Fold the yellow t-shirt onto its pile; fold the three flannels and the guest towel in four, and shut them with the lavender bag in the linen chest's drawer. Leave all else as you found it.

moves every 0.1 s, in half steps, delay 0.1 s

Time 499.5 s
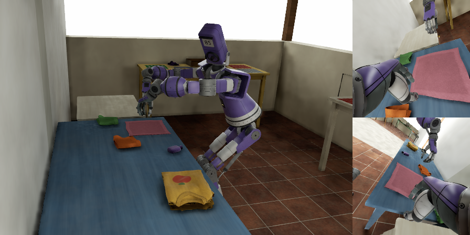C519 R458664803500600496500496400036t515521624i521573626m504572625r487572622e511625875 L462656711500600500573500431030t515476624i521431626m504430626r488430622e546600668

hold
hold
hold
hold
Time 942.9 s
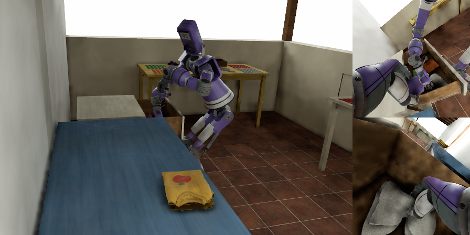C519 R480729847500600500525500403015t510533624i520563626m504564626r488564621e487662940 L488651815500600500541500409046t515483624i521422625m504422625r488423622e551619746

R501512503
R499512504
R499512504
R500500500
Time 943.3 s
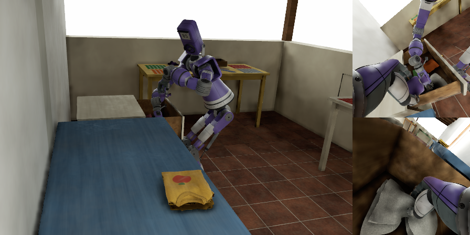C519 R480731847500600499526499403015t510534624i520563625m504564626r488564621e487662940 L488651815500600500541500409045t515483624i521422625m503423624r488423622e551619746

R500496500
hold
hold
hold
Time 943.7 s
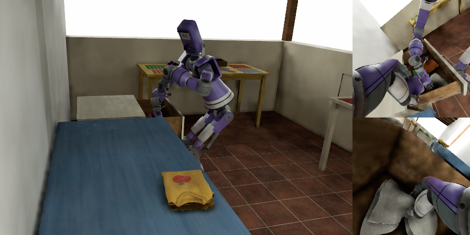C519 R480730847500600500525500403015t510533624i520563625m504564626r488564621e487662940 L488651815500600500541500409045t515483624i521422625m503423624r488423622e551619746

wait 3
R500502500501500498500m500489496
Rt507525491i500485495m500491497r500497499
Rt506511497i500493498m500495498r500499500
Rt505499500i500500499m500499499r500501500
Rt504497501i500501500m500500499
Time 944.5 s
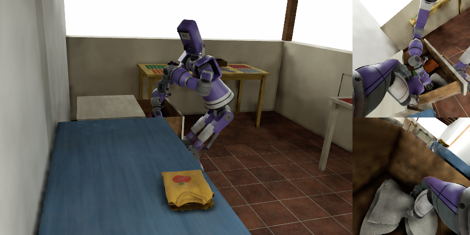C519 R480730847500600500526500403016t511532624i521563626m504564626r488564621e487662939 L488651815500600500541500409045t515483624i521422625m503423624r488423622e551619746

Rt505499500i500501500m500499500
Rt504500500i500501500m500501500r500501500
Rt504500499i500502499m500501500r500503500
Rm500502500
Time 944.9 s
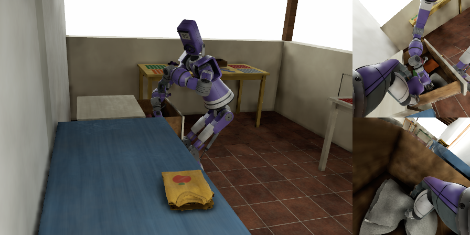C519 R480730847501600500526500403025t515526625i521567625m504566625r488566621e487662939 L488651815500600500541500409045t515483624i521422625m503423624r488423622e551619746

Rm500501500 Lt499487498i499506500m501504500
Rt502499499i501502500m500503500r500503500
Ri501502500m500504500
Rt501498500i500503501m500505500
